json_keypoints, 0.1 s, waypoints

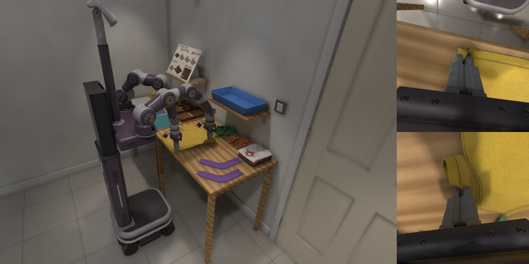R 566 -139 65, 3 -2 -100, -1 100 -2, 4. L 307 -88 31, 0 -12 -99, -1 99 -12, 5. Base. Camera -293 -1295 951, 47 72 -50, 84 -54 2
{"right": {"points": [562.6, -136.1, 185.1, 566.0, -151.0, 65.4, 565.7, -126.7, 64.9]}, "left": {"points": [307.0, -73.8, 150.3, 306.5, -75.7, 29.7, 306.8, -100.3, 32.6]}, "base": [0.0, 0.0, 0.000]}

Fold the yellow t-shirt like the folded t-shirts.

{"right": {"points": [563.5, -94.1, 205.4, 564.8, -106.9, 85.4, 564.5, -81.0, 85.5]}, "left": {"points": [306.6, -38.4, 154.9, 306.1, -59.2, 35.9, 306.5, -84.6, 43.3]}, "base": [-0.1, 0.0, 0.000]}
